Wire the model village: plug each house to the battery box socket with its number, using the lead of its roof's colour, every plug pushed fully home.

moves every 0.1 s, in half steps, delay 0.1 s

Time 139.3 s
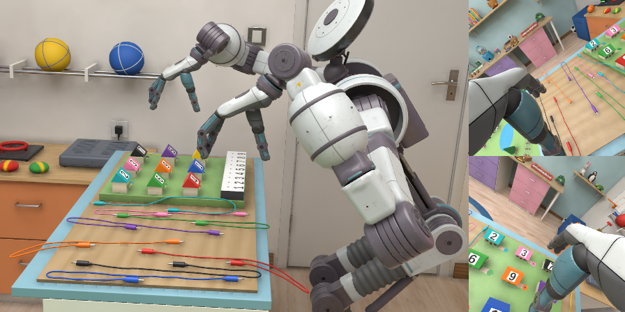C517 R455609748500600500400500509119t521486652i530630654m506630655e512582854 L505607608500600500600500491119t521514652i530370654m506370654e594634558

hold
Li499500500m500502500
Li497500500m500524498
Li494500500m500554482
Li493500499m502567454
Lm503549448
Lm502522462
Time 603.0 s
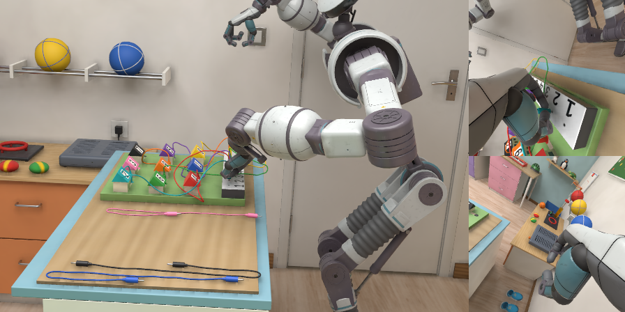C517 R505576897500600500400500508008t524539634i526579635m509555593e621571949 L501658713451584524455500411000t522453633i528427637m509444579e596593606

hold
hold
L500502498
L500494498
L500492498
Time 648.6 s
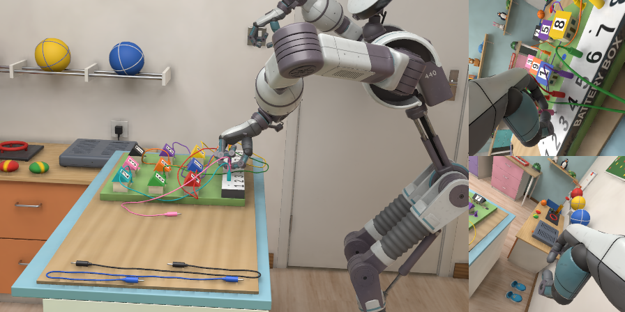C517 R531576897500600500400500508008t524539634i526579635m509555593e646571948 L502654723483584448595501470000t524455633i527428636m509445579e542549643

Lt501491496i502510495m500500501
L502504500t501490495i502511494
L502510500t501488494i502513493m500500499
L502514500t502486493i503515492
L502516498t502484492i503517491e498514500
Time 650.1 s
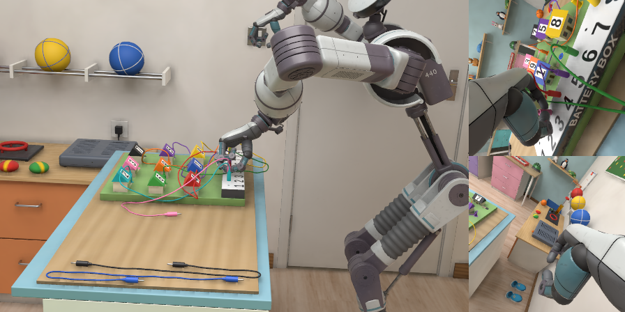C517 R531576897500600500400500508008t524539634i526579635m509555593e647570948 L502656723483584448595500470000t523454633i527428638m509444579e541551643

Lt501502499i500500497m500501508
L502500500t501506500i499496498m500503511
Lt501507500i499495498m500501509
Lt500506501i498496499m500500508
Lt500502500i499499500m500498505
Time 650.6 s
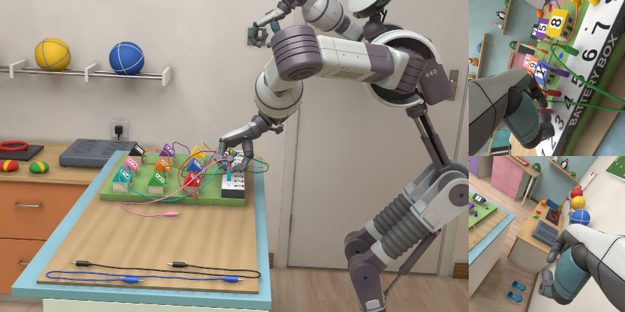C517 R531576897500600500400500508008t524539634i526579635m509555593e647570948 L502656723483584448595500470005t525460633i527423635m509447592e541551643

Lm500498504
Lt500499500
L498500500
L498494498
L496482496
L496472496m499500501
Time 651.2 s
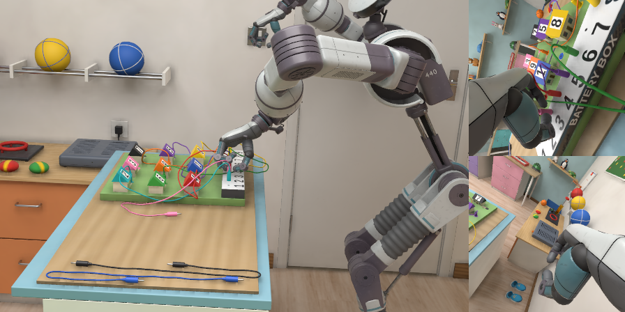C517 R531576897500600500400500508008t524539634i526579635m509555593e647570948 L502656723483584448595500470005t524460633i526423635m509445595e542550643

L496468496m499500500
L498476496m500501498
L498488498
hold
hold
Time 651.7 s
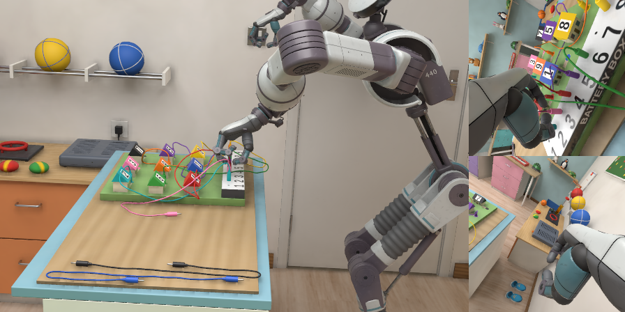C517 R531576897500600500400500508008t524539634i526579635m509555593e647570948 L501650722483584448595500470005t524460633i526424635m508446594e544547641

hold
L496498496t500499500i500501500
L495498493t500495500i501505500
L495500493
Li501505500
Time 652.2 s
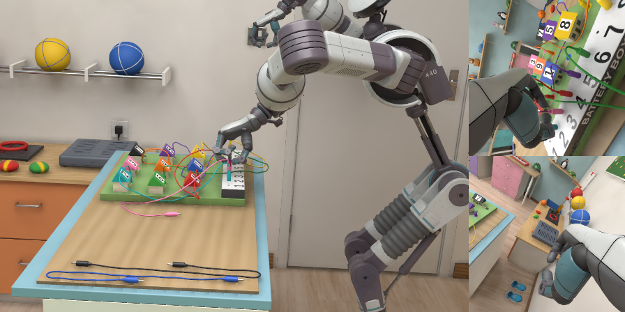C517 R531576897500600500400500508008t524539634i526579635m509555593e647570948 L501650721484584448595500470001t524457633i527426635m509446593e545547640

L498502500t499497500i500505500
Lt500497500i500505500
L500502500t500497500i500505500
L500504500t500496500i500505500
L502508500t500496500
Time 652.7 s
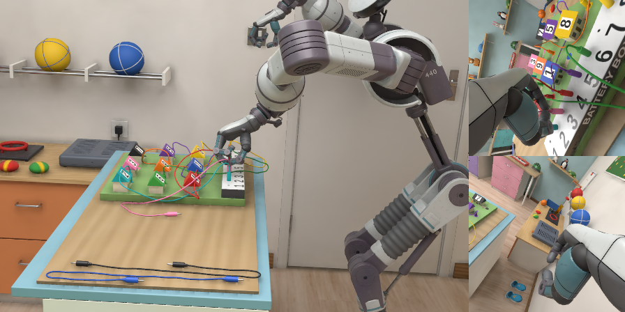C517 R531576897500600500400500508008t524539634i526579635m509555593e647570948 L500650721484584448595500470000t524453634i527433636m509446593e545547640

L504512502t500495500i501505499
L504516502t501497498i501504498m500500499
L504520500t502491495i502510495m500500497
L502522498t503485492i503515491m500501496
L504522498t504484491i503516490m500500496
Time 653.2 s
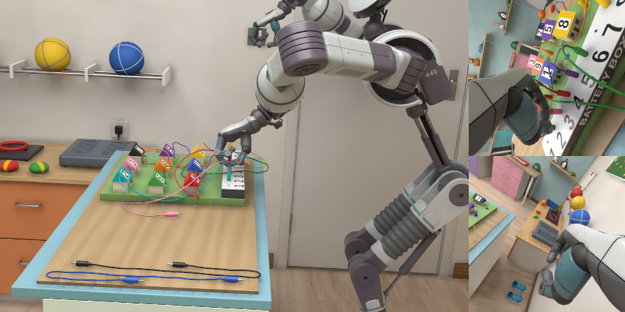C517 R531576897500600500400500508008t524539634i526579635m509555593e647570948 L501652722483584448595501470000t522452633i528434636m509446591e543548641

L504526496m500500496
L506528497498500498500m500500496
L508528497m500500496
L508528497t506488495i503515492m500500496
hold
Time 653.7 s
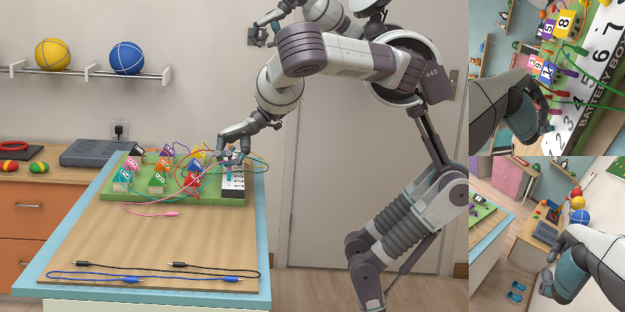C517 R531576897500600500400500508008t524539634i526579635m509555593e647570948 L500653722483584449595501470000t521449630i528434634m509446585e543548641

Lm500500496
hold
L508522497t505490496i502512493m500500498
L508510497t505500500i501502498m500500503
L508506499t503512502i498490500m500499509
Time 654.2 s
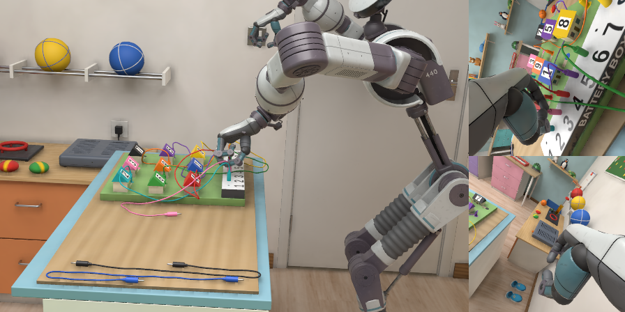C517 R531576897500600500400500508008t524539634i526579635m509555593e647570948 L500652721483584449595501470000t521449631i530434635m509446581e544548641

L508506499t502516503i495486501m500499510
L506498501t504517503i496484501m500499508
L504488504t501508501m500500505
L503476508t500502500i499497500
L505468513i500501500
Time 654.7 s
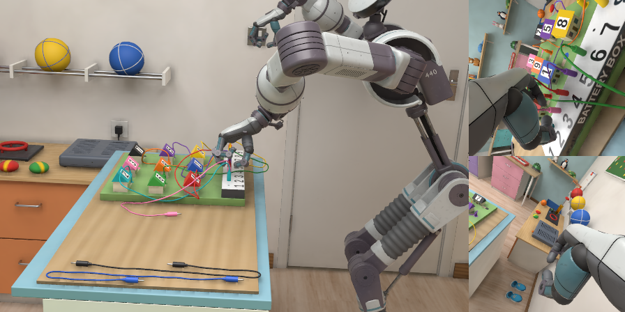C517 R531576897500600500400500508008t524539634i526579635m509555593e647570948 L502651722484584448595500470014t524466633i526417635m509445593e543547642

L503460512t500497500i500504500
L503458508t500498499i500501499m500500499
L502454502t501493498i501505498m500500497
L500450498t500499500i500502500m499500500e520480488
L500450498t500500499i500503500m499500500
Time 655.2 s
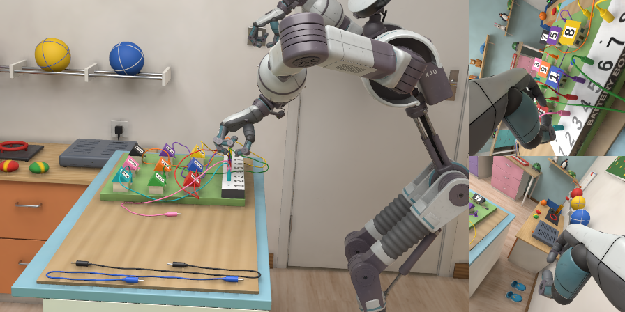C517 R531576897500600500400500508008t524539634i526579635m509555593e647570948 L502641724483584448595500470007t524461632i526421634m509446591e546541641

L500454500t501495498i501507498m500500498
L500466500t500500501i500500501m500500501
Lt500498500i500503500m501500500
Lt499503502i499496502m500500502
hold
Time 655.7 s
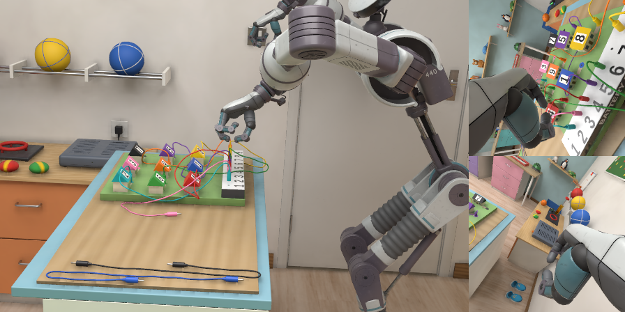C517 R531576897500600500400500508008t524539634i526579635m509555593e647570948 L502632724483584448595500470004t524459632i527425634m509446592e549537639

L500500500
Lt500501500
B501502500
B501505500
B502509500
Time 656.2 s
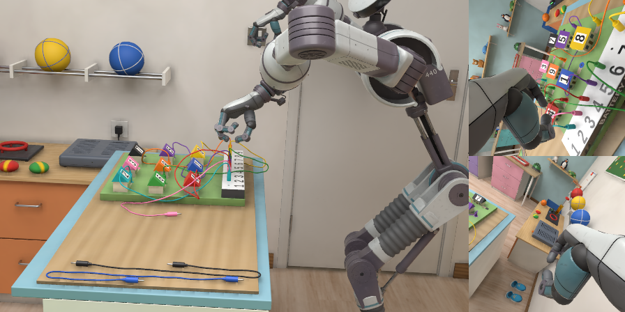C517 R531576897500600500400500508008t524539634i526579635m509555593e647570947 L502632723483584448595500470007t524461633i526422635m508446593e548537639

B503513500
B505517500
B505521500
B506524500
B507527500
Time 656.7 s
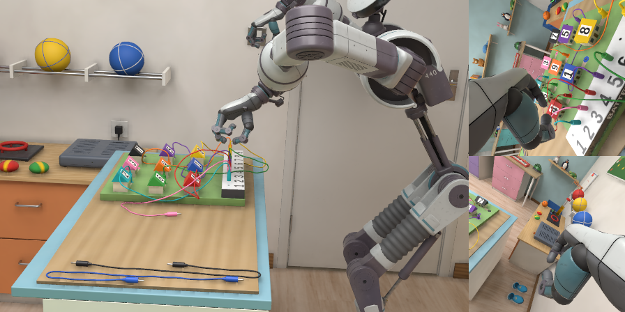C517 R528576889500600500400500508008t524539634i526579635m509555593e644570939 L499632716484584448595500470007t524462633i526422635m508446593e546537630

B508530500
B508532500
B509535500
B509537500
B510539499
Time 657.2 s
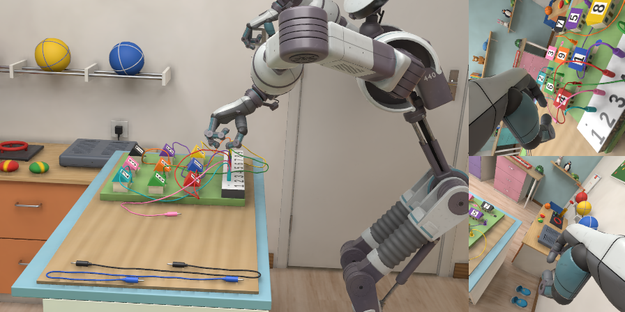C517 R523576874500600500400500508008t524539634i526579635m509555593e638570922 L494632700484584448595500470007t524462633i526422635m508446593e540537614

B510540499
B510541500
B510541500
B511541500
B511542500
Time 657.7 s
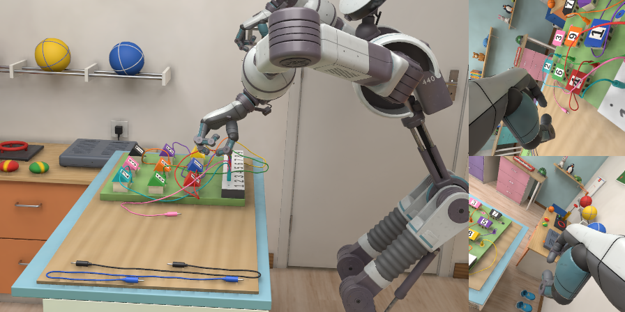C517 R516576854500600500400500508008t524539634i526579635m509555593e632570902 L487632680483584448595500470007t524462633i526422635m508446593e533537594

B510541500
B510540500
B510539500
B510538500
B509536500
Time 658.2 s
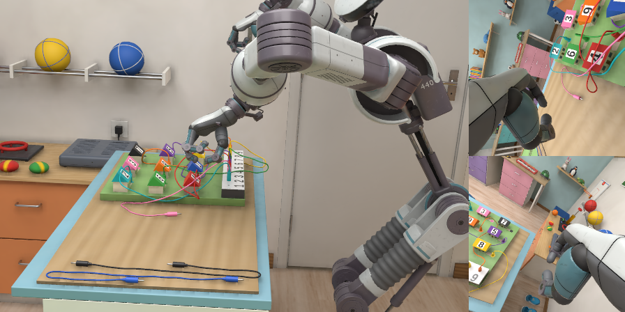C517 R509576834500600500400500508008t524539634i526579635m509555593e625570883 L480632660483584448595500470007t524462633i526422635m508446593e526537574

B508533500
B507530500
B507527500
B506525500
B506521500
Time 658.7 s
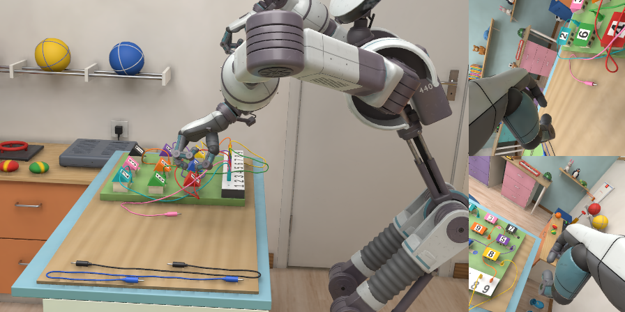C517 R504576818500600500400500508008t524539634i526579635m509555593e620570868 L475632645483584448595500470007t524462633i526422635m508446593e521537559

B505518499
B504514500
B502510500
B501506500
hold
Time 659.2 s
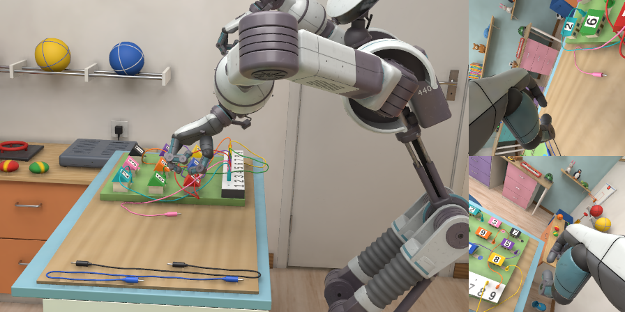C517 R501576811500600500400500508008t524539634i526579635m509555593e618570861 L472632637484584448595500470007t524462633i526422635m508446593e519537553

hold
hold
hold
hold
R498500496 L498496498
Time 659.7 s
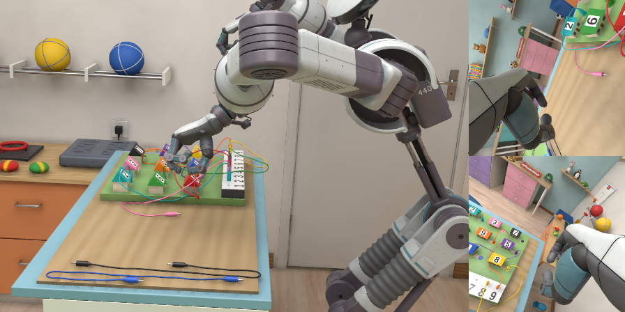C517 R501576811500600500400500508008t524539634i526579635m509555593e618570861 L472632638483584448595500469007t524462633i526422635m508446593e519537553

R493508477500496500500 L491478495
R483518452498492500500 L477460489
R476526429496488500500 L454452477502500500500
R470530412494484501500 L433458466506498499500
R467534402494478501500 L415466456510496497500
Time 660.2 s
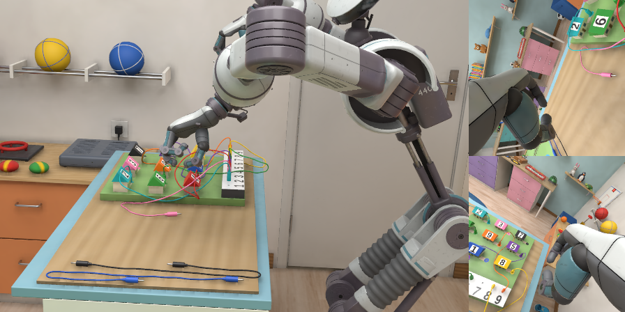C517 R498580800500600498400500502008t524539634i526579635m509555593e611566862 L466625634484584448595500470007t524462633i526422635m508446593e525534549

R464538397492474499500 L405472451513494495500e536512464
R462538395490470499500 L408470443517494496500
R462538395490468499500e428478496 L417464438519494496500
R464538395490466499500e422484493 L448450427521492496500
R464538393488464499500 L483436422523492497500
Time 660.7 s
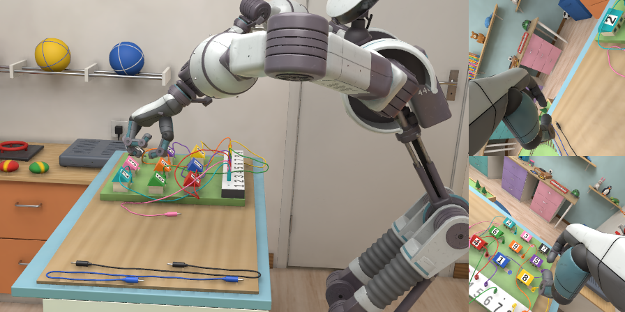C517 R489589774503600492403501478008t524539634i526579635m509555593e594559861 L445617621490591459597499475007t524462633i526422635m508446593e535537540

R464536393488464499500 L517426421522492499500
R466536395488462497500 L541428424523492497500
R464534397488462497500e406484475 L558430432523492497500
R461536399489462495500 L566432437523490495500
R463536401489462495500 L571436442523490495500
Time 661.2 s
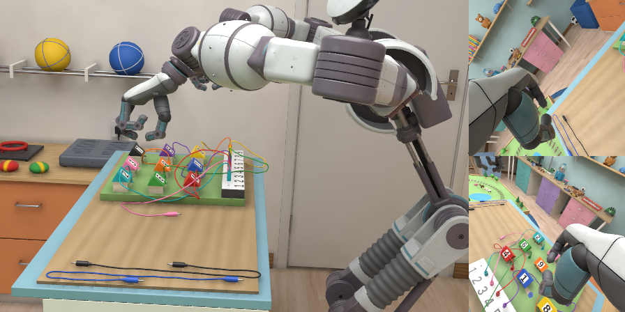C517 R480598747510598486415501448008t524539634i526579635m509555593e569555855 L452599603495597477598501482007t524462633i526422635m508446593e561548524

R463536401489460495500 L575436444521492496500
R463534403491462493500e391508451 L577440447519492496500
R463536403491462493500e388510441 L578442451517492496500
R465536401493462493500e391516435 L574448456515494496500
R465538401493462491500e391530429 L567454460513496495500
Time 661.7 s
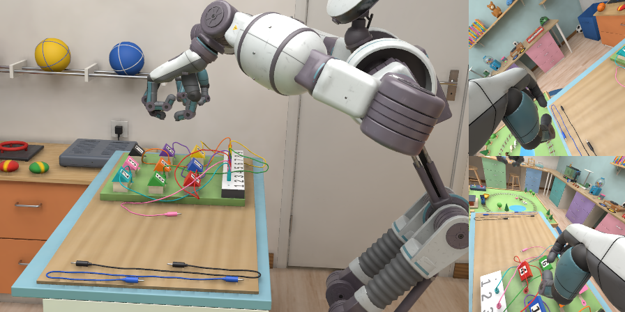C517 R471607722522596483438500422008t524539634i526579635m509555593e541558841 L471584591498600494599501489007t524462633i526422635m508446593e582567518

R463532401493462491500e393528419 L554458466508496497500
R465538401493462491500e394536409 L545470473
R464540397495462491500e397536399 L528480485500498498500
R466546397497464490500e400546390
R465554401497464490500e410548387 L500498500500500498500
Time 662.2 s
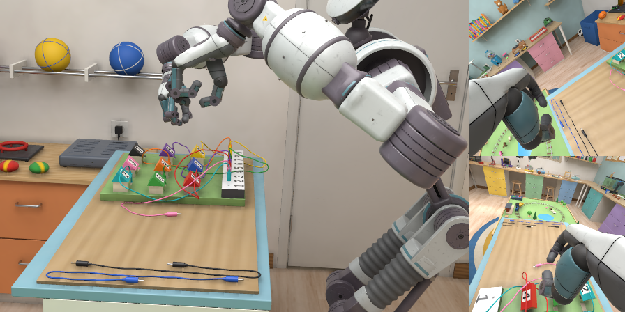C517 R463616697535593488467500405008t524539634i526579635m509555593e514566817 L483576585499600500600501491007t524462633i526422635m508446593e588574517

R468568408497466492500e421556384
R471580418497468492500e435558388
R478588431499468492500e446562391
R484602448499470492500e459568401
R487606458501474494500e470566410
